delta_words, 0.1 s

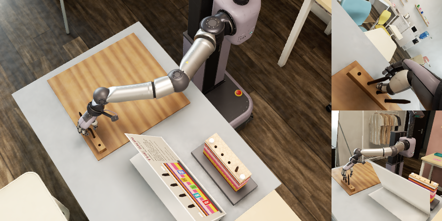R -344 1463 639, 0 100 0, -82 0 -57, 24, tips 12 21 105, 18 58 105, 3 58 106, -11 58 102. Base. Camera 1576, -2 90 45, 100 2 0

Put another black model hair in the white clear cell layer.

R right 1 close 7t500506500i500495500m500495500r500496500 B500500500
